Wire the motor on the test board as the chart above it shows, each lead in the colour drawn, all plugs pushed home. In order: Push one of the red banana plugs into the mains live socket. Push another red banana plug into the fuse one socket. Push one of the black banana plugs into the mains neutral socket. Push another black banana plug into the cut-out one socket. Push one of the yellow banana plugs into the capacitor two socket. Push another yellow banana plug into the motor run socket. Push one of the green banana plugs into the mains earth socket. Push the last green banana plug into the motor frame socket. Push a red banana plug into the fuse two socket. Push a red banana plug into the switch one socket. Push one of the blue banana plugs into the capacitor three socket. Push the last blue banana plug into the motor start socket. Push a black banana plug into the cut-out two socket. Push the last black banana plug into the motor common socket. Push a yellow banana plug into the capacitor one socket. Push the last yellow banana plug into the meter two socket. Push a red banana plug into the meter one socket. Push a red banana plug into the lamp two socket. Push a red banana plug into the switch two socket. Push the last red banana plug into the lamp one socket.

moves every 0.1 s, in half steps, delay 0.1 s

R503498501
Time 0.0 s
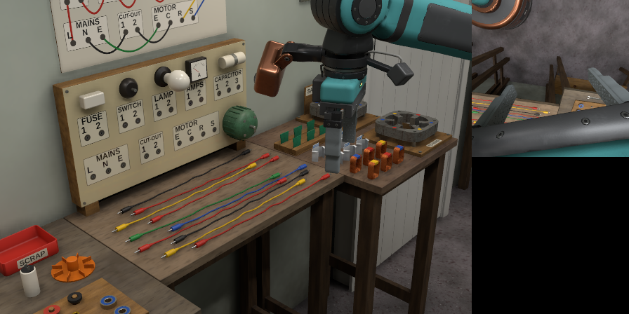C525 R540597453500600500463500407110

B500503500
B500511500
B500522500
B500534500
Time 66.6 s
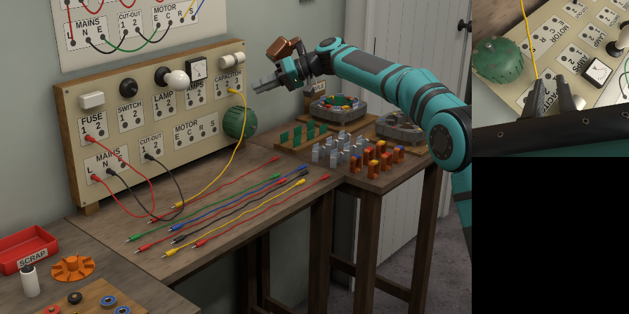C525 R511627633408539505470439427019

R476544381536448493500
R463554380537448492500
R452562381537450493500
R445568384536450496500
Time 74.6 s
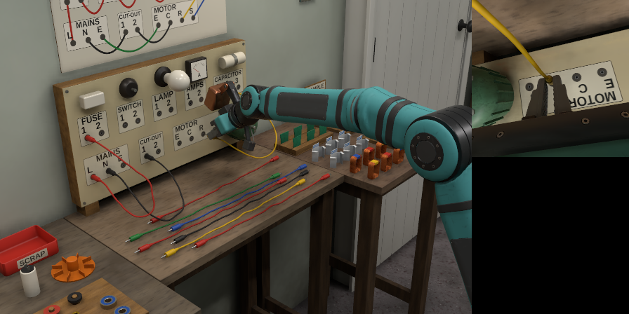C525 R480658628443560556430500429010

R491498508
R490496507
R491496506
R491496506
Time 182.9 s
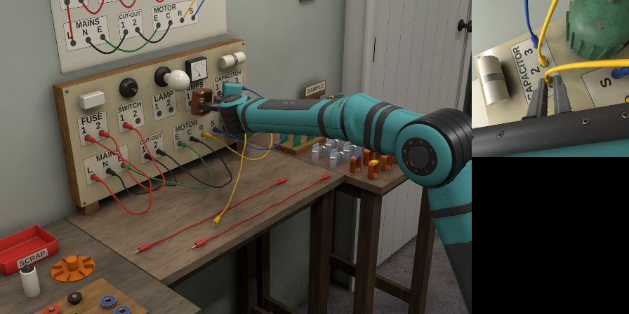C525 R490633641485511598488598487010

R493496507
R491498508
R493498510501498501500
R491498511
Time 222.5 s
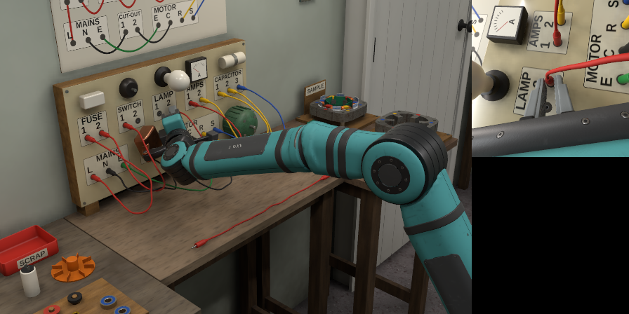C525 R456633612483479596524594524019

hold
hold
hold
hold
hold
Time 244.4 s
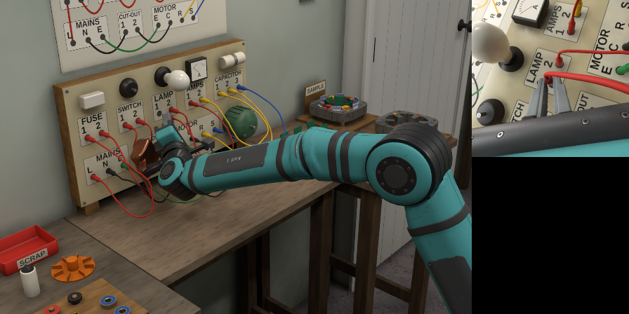C525 R454633600480470593535587536010

R501496499
R499496501
R497496506
R494496508
R493496507
R493496507
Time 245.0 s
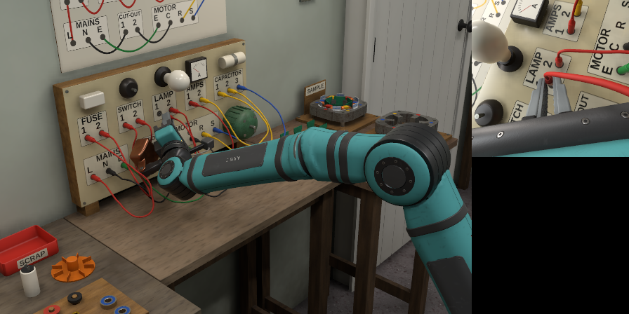C525 R453633601480470593535587536010

R492496506
R493496507
R492496506
R491496508
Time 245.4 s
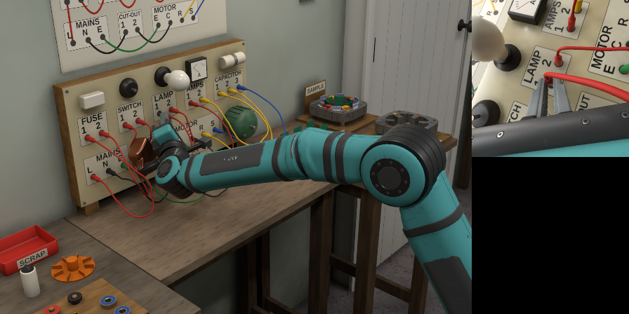C525 R452633603480470593535587536010

R491496511
R491496511500498500500
R491496511499498499500
R493496513
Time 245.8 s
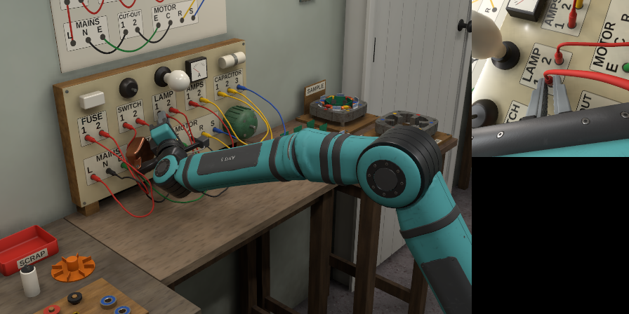C525 R450633604479470593535586536010

R491496514
R490496516
R491496514
hold
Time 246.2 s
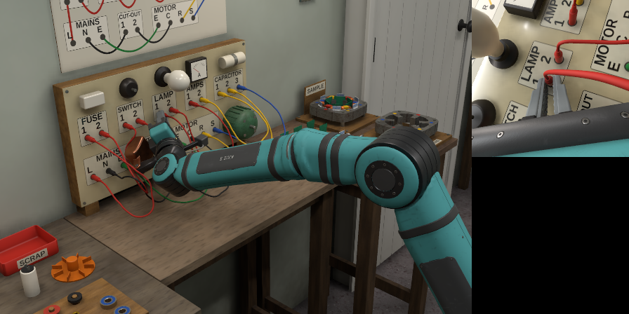C525 R449633605479470593535586536010

hold
R493496513
R496496507500498500500
R501496501500500500500
R503496500
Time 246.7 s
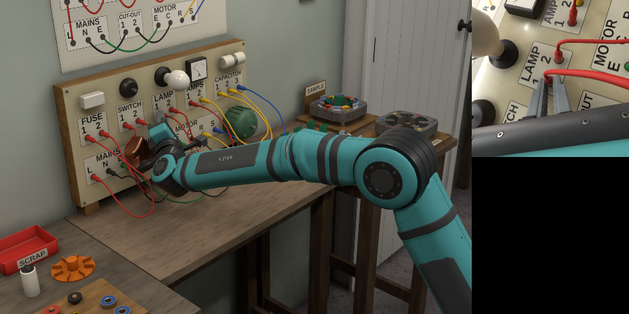C525 R449633605480470593535586536010

R503496500500500500510
R501496501500500500509
hold
R501496499
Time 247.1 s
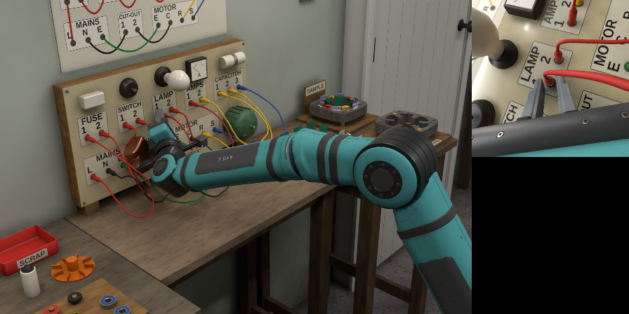C525 R449633605480470593535586536019

hold
hold
hold
R503498492
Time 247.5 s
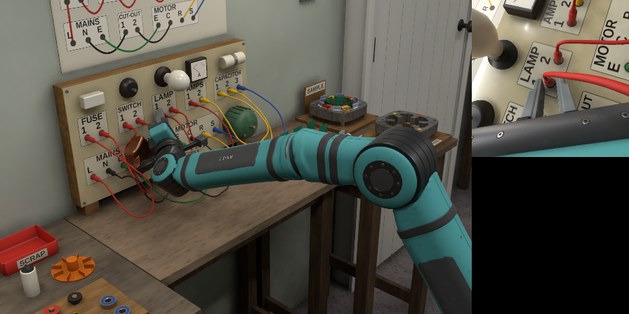C525 R449633605480470593535586536019

R507500482500500500500
R520502460499496499500
R536502442494492497500
R551498427492488494500
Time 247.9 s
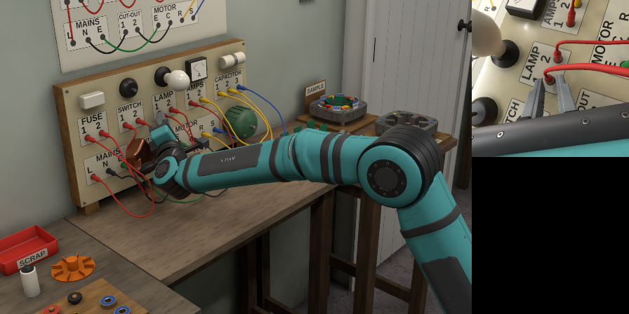C525 R451634602478470593535586536019

R564492420487486493500
R573490415486482492500
R580488413483480492500
R587484409479478494500
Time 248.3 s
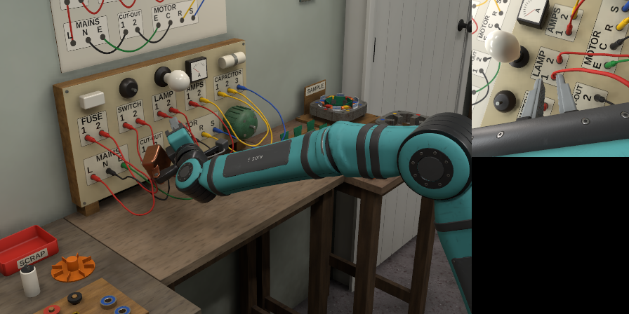C525 R461633588469478592536587533019

R594482405473478497500
R596478401465478504500
R594478401458480510500
R575480413452486521500
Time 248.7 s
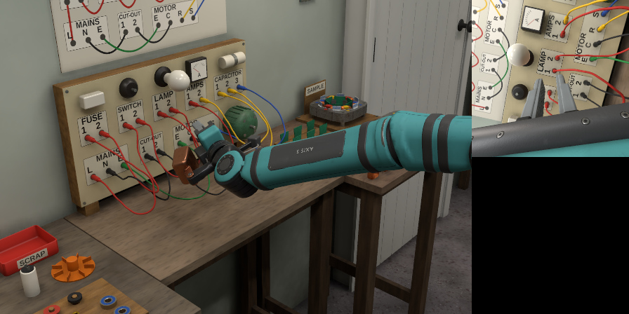C525 R477630572457493590533592523019

R556484429448494528500
R533488449444500534500
R517492463445506538521
R507490474446508542500
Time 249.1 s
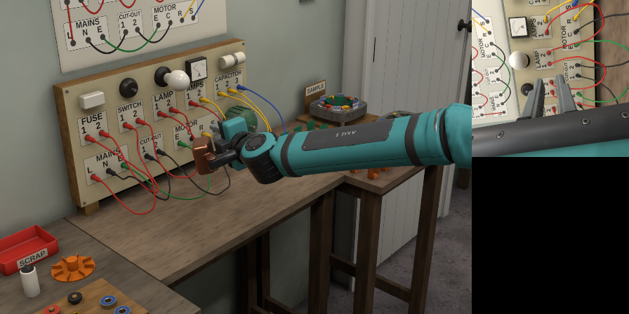C525 R486628560453514587513599491020

R500492483447510544500
R498490488450510544500
R496492492449510543500
R497490496452510544500
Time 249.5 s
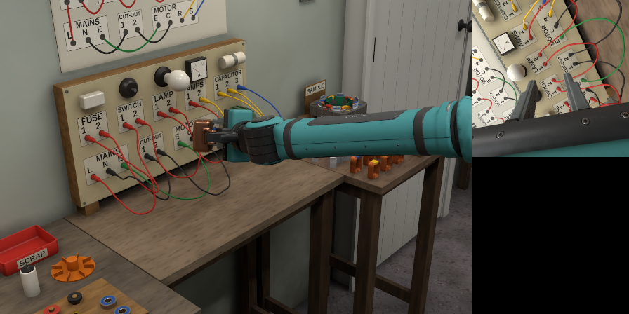C525 R486627558452528583487591461040

R499490498452510546500
R503486503453510547500
R508484503452510547500
R515480505454510548500
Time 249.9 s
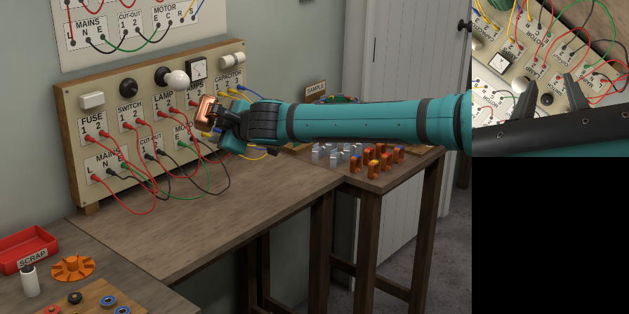C525 R486626558449537578465573442040

R523476507453510546500
R537472508456510545500
R547468508456510545500
R562460508458512544500
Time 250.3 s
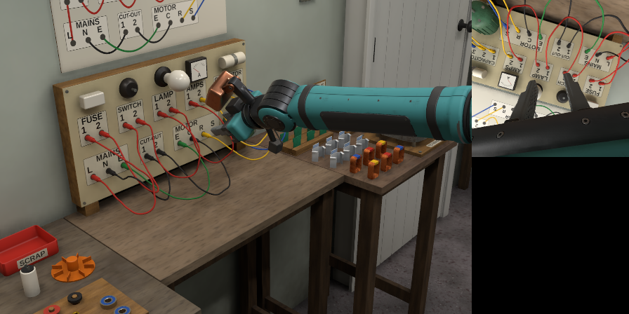C525 R490622560443542570445543429040

R570454511461514544500
R574454511465514539500
R570458511471512533500
R555468507481508523500
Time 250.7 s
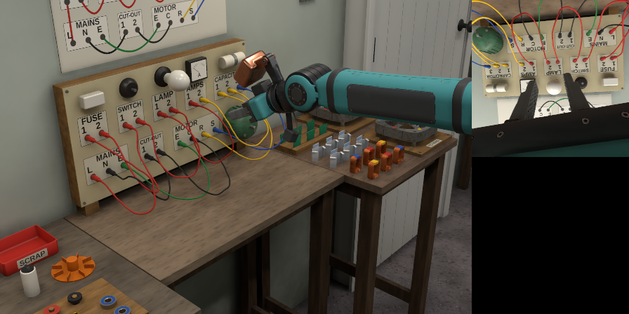C525 R501615562437543565432511427040

R534480504488504514500
R517490500494502506500
R507494499
hold
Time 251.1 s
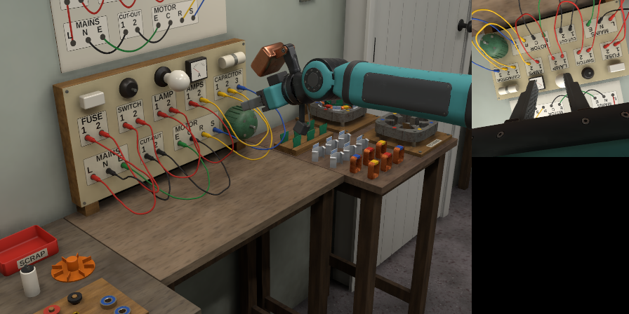C525 R507612563435542563430500429040

hold
hold
hold
hold
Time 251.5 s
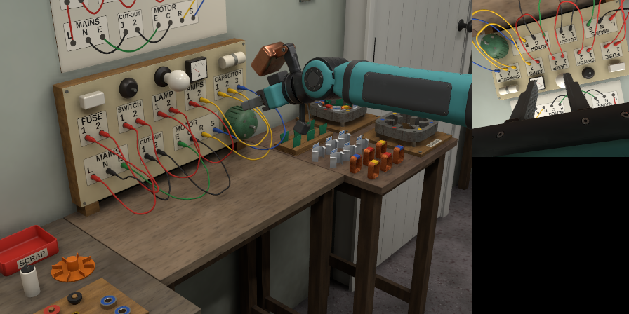C525 R507612563435542563430500429040

hold
hold
hold
hold
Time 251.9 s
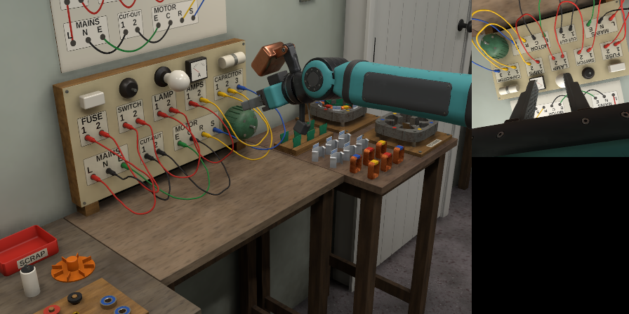C525 R507612563435542563430500429040

done
